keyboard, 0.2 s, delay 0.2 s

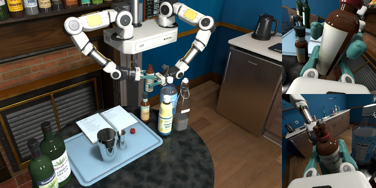R 61 628 1153, 100 9 5, 5 0 -100, 44. L 45 680 1149, -88 10 -47, -47 0 88, 43. Camera 840, 0 55 84, 100 -1 0

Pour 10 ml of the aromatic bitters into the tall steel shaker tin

R> x10 L> x10
